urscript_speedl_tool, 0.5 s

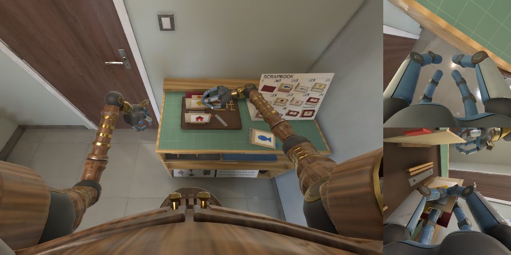R 78 750 628, -94 35 1, -24 -67 71, 3, tips 0 -12 177, 11 -1 178, -1 11 178, -12 1 178. L -296 815 501, 24 96 14, 94 -20 -27, 40, tips 0 30 179, 30 0 179, 0 -29 179, -30 0 179. Base. Camera 849, 0 87 50, 100 0 0

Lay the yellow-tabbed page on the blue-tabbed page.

speedl(in_tool([0.052, 0.052, -0.028, 0.00, 0.00, 0.00]), a=5) # right
rq_move(255) # right
set_thumb([0.000, 0.000, 0.000]) # right
set_index([0.000, 0.002, 0.002]) # right
set_middle([0.000, 0.000, 0.000]) # right
set_ring([0.000, -0.002, 0.002]) # right
speedl(in_tool([0.000, 0.000, 0.000, 0.00, 0.00, 0.00]), a=5) # left
rq_move(202) # left
set_thumb([0.000, 0.000, 0.000]) # left
set_index([0.000, 0.000, 0.000]) # left
set_middle([0.000, 0.000, 0.000]) # left
set_ring([0.000, 0.000, 0.000]) # left
set_base([0.000, 0.000, 0.000])
